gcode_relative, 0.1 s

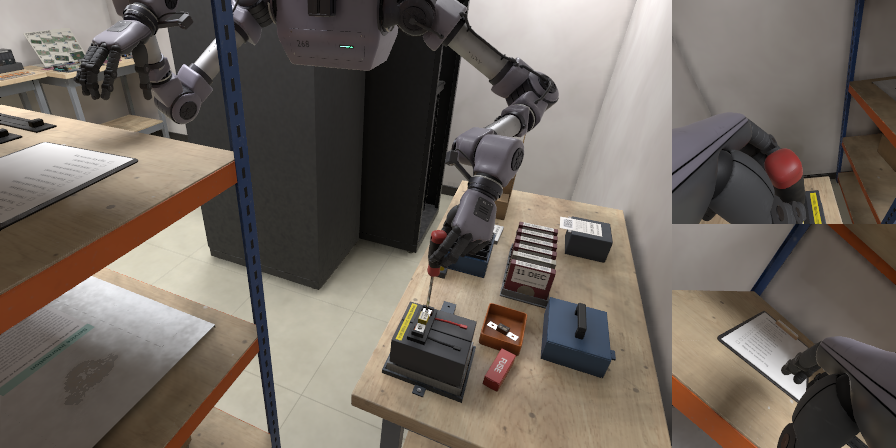R 536 -223 543, 26 -1 -97, 96 5 26, 96, tips 15 -12 123, 26 105 124, 5 106 125, -16 106 122, -40 102 103. L 437 397 275, 10 -44 -89, -97 -23 1, 24, tips 16 -27 124, 22 -67 125, 5 -65 124, -12 -43 56, -28 -41 51. Base. Camera 1144 476 755, -79 -33 -52, -39 92 0

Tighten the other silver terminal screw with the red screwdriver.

T2 G91 G1 X0.5 Y0.2 Z-0.2 A0.0 B0.1 C-8.1 S9.2
